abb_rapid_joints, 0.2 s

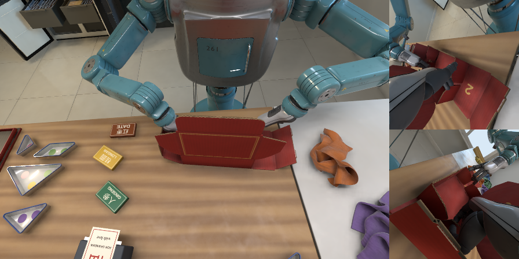R joints 69 42 -59 112 73 -71 -37, 510 -115 37, 28 -9 -96, -2 99 -10, 0, tips 19 37 106, 19 51 107, 7 45 63. L joints 87 51 -75 120 81 -68 -42, 489 155 67, 38 18 -91, 16 95 26, 0, tips 65 -96 79, 23 -80 105, 5 -84 112. Torso joints 186. Base. Camera 808 -10 633, -52 -11 -84, -10 99 -7
T_ROB_R: MoveAbsJ [69.4,41.7,-58.7,111.6,73.3,-70.5,-37.1], vmax, fine, tool0;
T_ROB_R: g_MoveTo 0.0;
T_ROB_R: Set_thumb [18.6,36.8,105.5];
T_ROB_R: Set_index [19.3,51.0,106.8];
T_ROB_R: Set_middle [6.6,44.9,63.1];
T_ROB_L: MoveAbsJ [87.0,51.3,-75.0,119.5,80.7,-68.2,-42.1], vmax, fine, tool0;
T_ROB_L: g_MoveTo 0.0;
T_ROB_L: Set_thumb [65.3,-95.8,78.7];
T_ROB_L: Set_index [22.9,-80.1,104.9];
T_ROB_L: Set_middle [5.0,-84.3,111.6];
Set_torso [185.5];
Set_base [0.0,0.0,0.0];

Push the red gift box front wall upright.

T_ROB_R: MoveAbsJ [69.3,41.5,-58.9,110.9,73.3,-70.5,-37.6], vmax, fine, tool0;
T_ROB_R: Set_thumb [18.3,50.7,97.8];
T_ROB_R: Set_index [22.1,38.6,98.2];
T_ROB_R: Set_middle [6.6,44.4,63.7];
T_ROB_L: MoveAbsJ [86.0,50.6,-75.6,118.2,79.8,-67.2,-44.2], vmax, fine, tool0;
T_ROB_L: Set_thumb [63.7,-96.4,79.6];
T_ROB_L: Set_index [23.1,-80.5,104.9];
T_ROB_L: Set_middle [4.9,-83.8,110.8];
